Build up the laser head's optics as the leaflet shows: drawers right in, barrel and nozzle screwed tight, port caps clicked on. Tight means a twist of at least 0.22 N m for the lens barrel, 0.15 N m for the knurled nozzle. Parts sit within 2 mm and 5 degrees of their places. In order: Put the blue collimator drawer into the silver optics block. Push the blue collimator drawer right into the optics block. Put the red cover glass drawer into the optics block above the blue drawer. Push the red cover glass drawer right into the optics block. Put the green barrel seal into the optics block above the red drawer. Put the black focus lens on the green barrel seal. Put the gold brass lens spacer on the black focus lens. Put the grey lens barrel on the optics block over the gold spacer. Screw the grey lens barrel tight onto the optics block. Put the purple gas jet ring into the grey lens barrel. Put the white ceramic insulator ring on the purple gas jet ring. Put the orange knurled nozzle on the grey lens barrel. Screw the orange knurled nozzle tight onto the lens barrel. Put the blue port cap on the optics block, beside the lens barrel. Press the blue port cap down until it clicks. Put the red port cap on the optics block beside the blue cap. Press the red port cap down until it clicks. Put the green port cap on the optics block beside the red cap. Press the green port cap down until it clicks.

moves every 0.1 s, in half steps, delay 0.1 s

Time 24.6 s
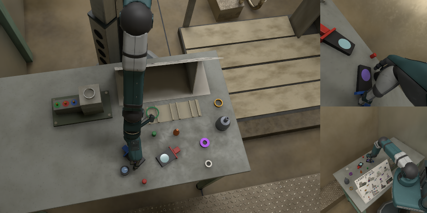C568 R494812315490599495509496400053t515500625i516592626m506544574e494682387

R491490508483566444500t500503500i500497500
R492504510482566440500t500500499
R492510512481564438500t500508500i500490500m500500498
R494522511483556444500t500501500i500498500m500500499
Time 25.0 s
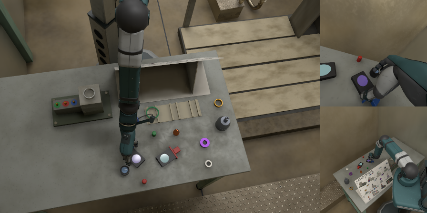C568 R494810317530592474451492413044t515506624i516586626m506544574e491683387

R496534509486544454500t500501500i500501500m500500501
R497538505492526473500m500500501
R498534502496510491500
R498520500
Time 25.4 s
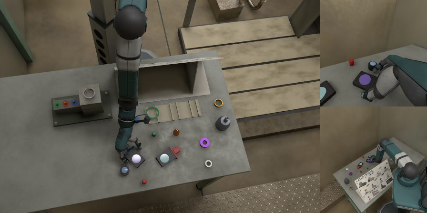C568 R494817317543581460432500426043t515507624i515586626m506544574e491693388

R498508500
hold
hold
R500502500500500500500t499500500
hold
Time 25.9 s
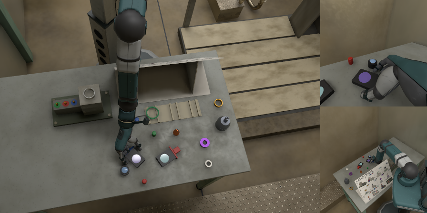C568 R494818317543581460432500427043t516507624i515586626m506544574e491694388

hold
Rt499505500i500496500
Ri500491500
R498502500i499496500
Rt499504500i499496500
Rt499504500i500497500
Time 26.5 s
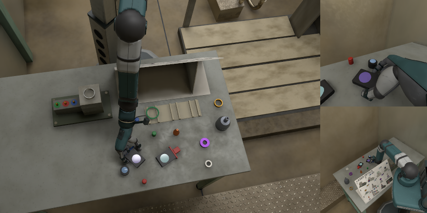C568 R494818317543581460432500427036t516511624i515580626m506544574e491694388

hold
Rt499504500
Rt499500500i500499500
Rt499506499i500493499m500500499
Rt500513499i501486498m500500497
Rt500517498i501483497
Rt500515498m500500497
Rt500517497i502484497m500500497
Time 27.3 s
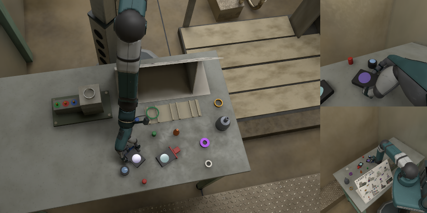C568 R494818317543581460432500427029t516515624i515575625m506544571e491694388

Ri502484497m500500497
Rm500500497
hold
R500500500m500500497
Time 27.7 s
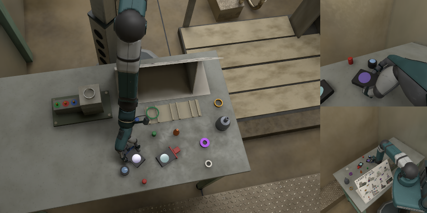C568 R493818317543581460432500427029t517516624i516575625m506544567e491694388

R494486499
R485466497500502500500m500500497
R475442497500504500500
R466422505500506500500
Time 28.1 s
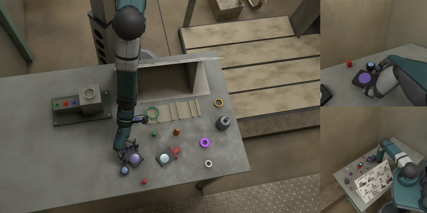C568 R490811317542581459431500428029t515516624i516575625m506544564e489687388

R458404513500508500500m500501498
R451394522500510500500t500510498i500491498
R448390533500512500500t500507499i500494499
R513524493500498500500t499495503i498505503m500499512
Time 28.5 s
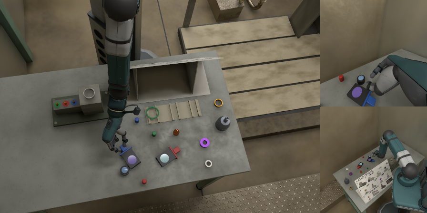C568 R479788321539581455426499433000t516535621i517556622m506545563e483664391

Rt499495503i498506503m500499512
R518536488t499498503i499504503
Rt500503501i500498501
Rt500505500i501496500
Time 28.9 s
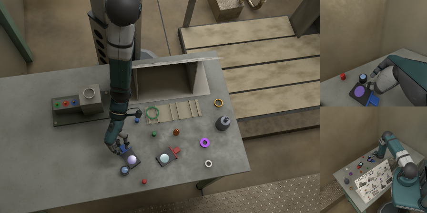C568 R484798318540581457428499431006t515531625i516562626m506544574e486673389

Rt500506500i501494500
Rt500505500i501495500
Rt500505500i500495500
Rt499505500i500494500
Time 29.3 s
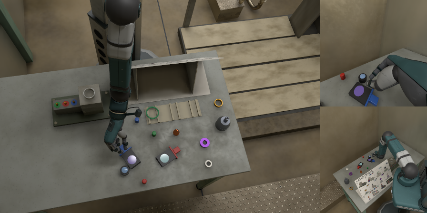C568 R484798319540581457428499431000t516538625i516555626m506544574e486673389

R502504502t500491500i499506500
R508516498503496504500t500478500i499520500
R513532493505492505500t500468500i499529500
R519548492507490507500
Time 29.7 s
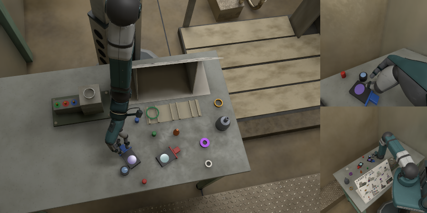C568 R486803318540583461431500428030t515515625i515576626m506544574e487676388

R521560494507490507500i500516499
R515562495505492505500i500508499
R507556496
R502542500
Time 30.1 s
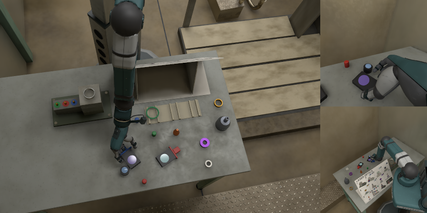C568 R489815317539585466434500425044t515506625i515587625m506544574e488688388

R500526500500500500500
R500512500
hold
hold
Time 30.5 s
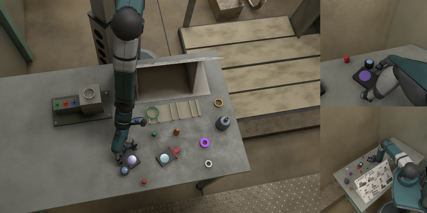C568 R489818317539585466434500425045t516506625i515588625m506544574e489692388

R498504500
Rt499500499
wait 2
Rt499500500
Rt499507500i500494500
hold
R498504502500498502500
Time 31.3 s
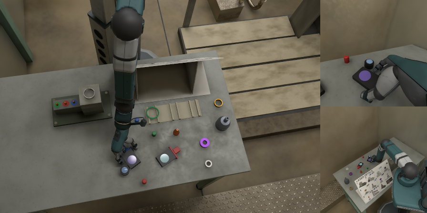C568 R489818317539585466434500425040t516509624i516584625m506544574e489692388

R499504504503496504500t499505500i499495500
R497504505505494505500
R498504502508490509500t498500500i499499500
R500504502511488512500t498504500i500494500m500500498
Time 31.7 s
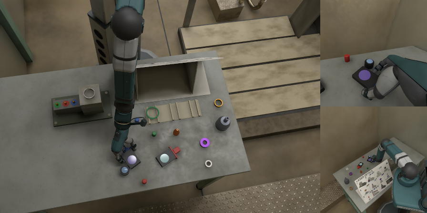C568 R489818317536589471439499421035t517512624i515581625m506544574e488691388

R500504502511486512500t498505500m500500497
R502504500508486511500m500500497
R502506500508490509500t498505500i500494500m500500497
R502506502506492507500m500500497
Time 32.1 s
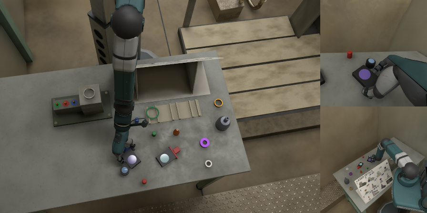C568 R489818317531593479446499416032t517514624i515578625m506544570e489690388

Rm500500497
Rt498503500i501496500m500500497
Rt498502500i501497500m500500499
Ri500498500m500500501
R502506502t497501500m500500502
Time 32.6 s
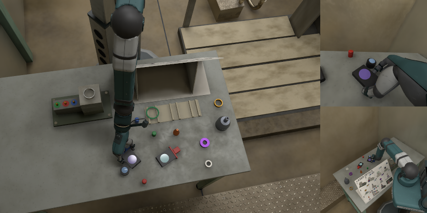C568 R489818317531593480447499415031t517515624i515578626m506544568e489689388

Rm500500503
Ri500499500
Rt498500500m500500502
R500500500500500500500m500500502
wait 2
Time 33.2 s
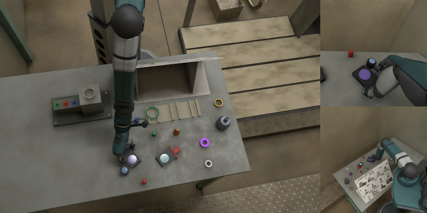C568 R489818317531593480447499415033t516514624i515579626m506544572e489689388

hold
R500502500
R500504502t499500500i500499500
R501506504t500499500i500501500
Rt500496500i500504500
Rt500494500i500506500
Rt499491500i500508500m500500501
Rt498491500i500507500
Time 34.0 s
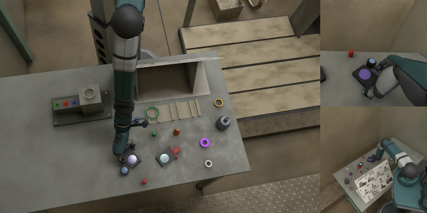C568 R489818317531593480447499415036t517512624i515583626m506544572e489689388

Rt497492500i500506500m500500502
R500502502t497493500i500502500
R501484504i500499500
R498466502i500497500
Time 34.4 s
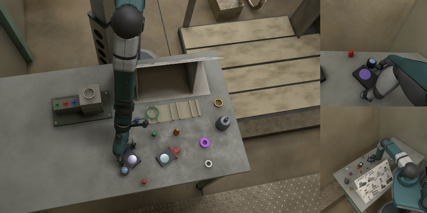C568 R489817318531593480447500415048t515503625i515589626m506544574e489688388

R498470498500500502500t500503500
Rt501505500
hold
R500500500500500500500
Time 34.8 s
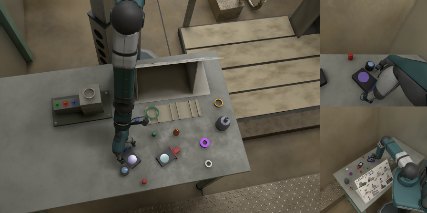C568 R489813318531593481447500415044t515506625i515586626m506544574e489684388

R498500502500498502500t500504500i500496500
R484504509506494507500
R470508514509490513500t500504500i500496500
R477520509506492509500t501500500i500499500
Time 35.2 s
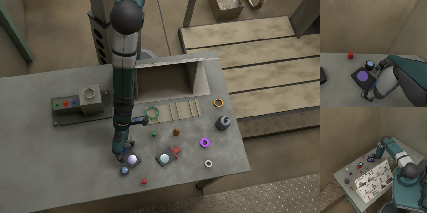C568 R486814319528595484450500414039t515509625i515583626m506544574e487684388

R493530504t501507500i501493500m500500499
R498524502t500502500i500499500m500499500
Rt500508499i501492499m500500499
R498506500t499500500i500503500m500500501
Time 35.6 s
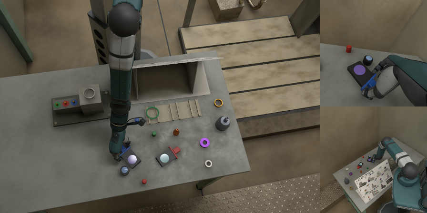C568 R484818320525596486452500412034t516512625i515579626m506543574e486687388

hold
Rt498498500i499506500
Ri499505500
Ri499504500
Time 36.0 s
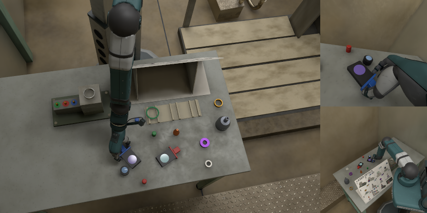C568 R484818320525596486452500412034t516513624i515581625m506543575e486688388

Rt498498500
Rt499505500i500497500
Ri500495500
hold
R502508500500496502500t499505500i500495500
R502508498503494505500i500495500
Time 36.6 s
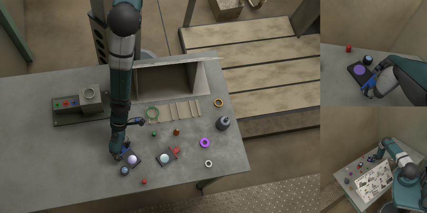C568 R484818320525596486453500412032t516514624i515578625m506544575e487688388

R502508498504490507500i500495500
R501508496504490507500t499502500i500497500m500500499
R502508498504490507500t499506499i501494499m500500497
R502508500503492505500t499507499
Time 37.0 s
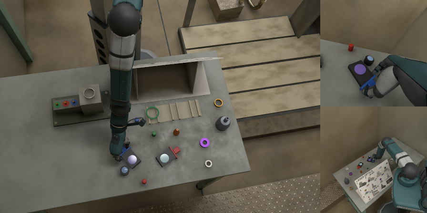C568 R484818319520598491460500408028t517516624i515573625m506544573e487687388

R502508500501496504500m500500497
R500508498500498502500i500497500m500500497
Rt498505500m500500497
Rm500500497
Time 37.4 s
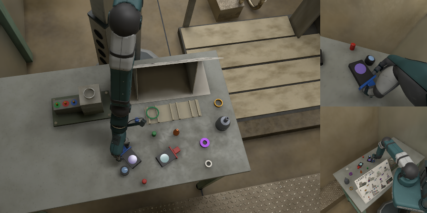C568 R484818319519598492461500408025t517517624i516571625m506544569e487688388

Rt498506500i500498500m500500497
Ri500497500
hold
R500508500
R500502498500500500500i500498500
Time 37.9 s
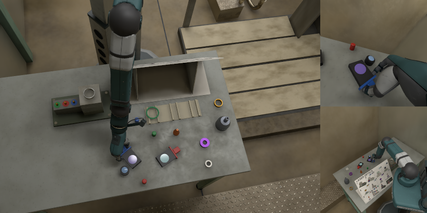C568 R484818319519598492461501408024t517518624i515571625m506544567e487687388

Rm500500501
Ri500497499
Rt500505499
R500500500
hold
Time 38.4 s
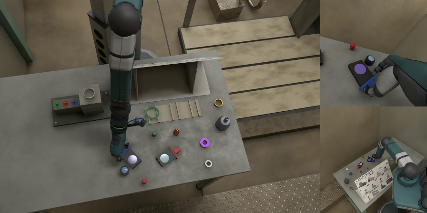C568 R484818319519598493461501408023t516519624i515571625m506544568e487687388

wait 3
R500502500t500502500i500499500
R500506502t500499500i500501500
Rt500497500i500502500
Rt500495500i500504500
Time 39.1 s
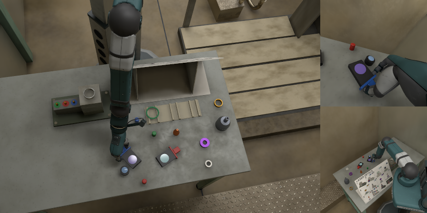C568 R484818319519598492461500408024t516519624i515572625m506544568e487687388

Rt500491500i500509500m500500502
R500506502t499490500i500511500m500500504
Rt499491500i500511500m500500505
Rt498493500i500508500m500500504
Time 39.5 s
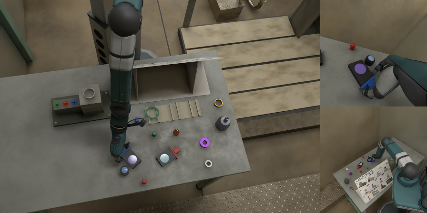C568 R484818319519598492461500408036t516512624i515582625m506543571e487688388

Ri500505501
hold
R500494502i500501501m500500501
R500476502500500500500t500506500i500496500
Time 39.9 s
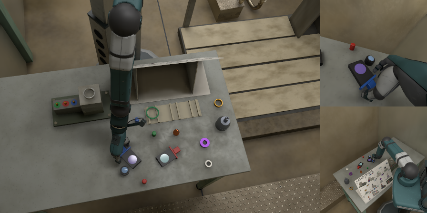C568 R484818319519598492461500408043t514507624i515586626m506543574e487687388

R502474502497506495500t501517499i501485499m500500498
R503490505493518487500t502527497i502476497m500500497
R502512508493518487500t500503500i500497499m500500501
R501528504t500489501i499510500
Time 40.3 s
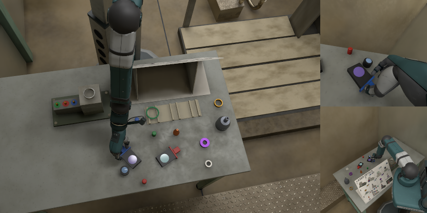C568 R485815320525596486453500412013t516527622i516568624m506543572e487684388

R500532502500502498500t499483502
R501534504t499482502
Rt499480503i500502501
Rt499478503
